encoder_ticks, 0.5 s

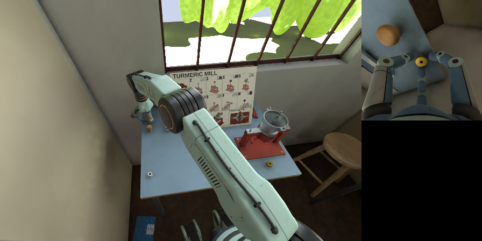R joints -13 59 44 -2 66 -5, 639 161 19, 0 1 -100, 95 32 0, 35, tips 0 -26 146, 22 13 147, -22 13 147. Torso joints 192. Base. Camera 49 183 676, 60 -23 -77, -35 -94 0
1895,2718,2553,2022,2802,1995,35,0,-26,146,22,13,147,-22,13,147,192,0,0,2048

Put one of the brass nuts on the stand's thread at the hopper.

1895,2717,2560,2020,2795,1996,25,0,-21,146,18,11,147,-18,11,147,192,0,0,2048
